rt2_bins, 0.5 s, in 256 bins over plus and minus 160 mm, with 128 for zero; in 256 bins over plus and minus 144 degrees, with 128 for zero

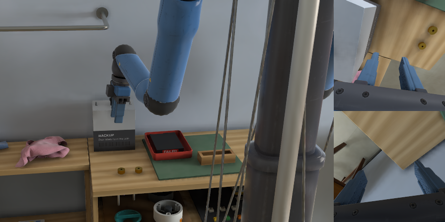R 568 -277 205, 10 -1 -99, 50 87 4, 94. L 498 361 164, 0 13 -99, -98 -19 -2, 42. Base. Camera -1076 430 813, 92 -14 -37, -14 -99 3

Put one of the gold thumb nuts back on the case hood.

0 128 128 128 128 128 128 0 58 124 62 123 128 133 141 128 128 128
